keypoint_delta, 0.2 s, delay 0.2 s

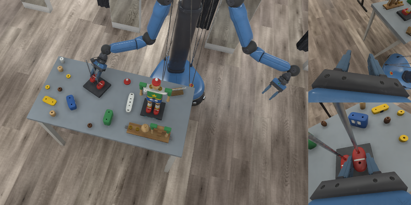R -357 1553 976, -42 70 -58, -81 -1 58, 38. L 852 1442 796, -55 69 -46, -64 0 77, 51. Base. Camera 1637, 5 89 45, 100 -5 0

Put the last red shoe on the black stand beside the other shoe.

R500532501470500521531500478 L500500500 B500500500
